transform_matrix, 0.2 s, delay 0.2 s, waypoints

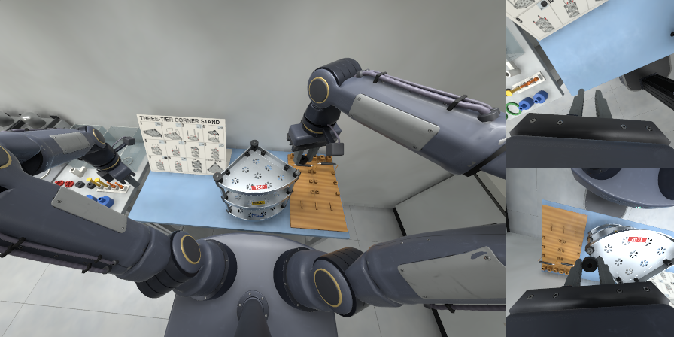R 343 -115 395, 0 -1 -100, -30 95 -1, 28. L 309 476 231, 0 0 -100, -50 -86 0, 20. Base. Camera 41 7 785, 55 4 -83, 8 -100 0
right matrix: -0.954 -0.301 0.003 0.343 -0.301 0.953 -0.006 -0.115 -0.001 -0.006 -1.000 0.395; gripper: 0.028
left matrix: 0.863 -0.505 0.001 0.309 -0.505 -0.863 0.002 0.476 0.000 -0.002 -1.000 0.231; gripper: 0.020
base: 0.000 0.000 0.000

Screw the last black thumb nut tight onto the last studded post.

right matrix: -0.953 -0.303 0.003 0.344 -0.303 0.953 -0.004 -0.115 -0.002 -0.005 -1.000 0.385; gripper: 0.000
left matrix: 0.859 -0.512 -0.006 0.309 -0.512 -0.859 -0.001 0.476 -0.005 0.004 -1.000 0.231
base: 0.000 0.001 0.000
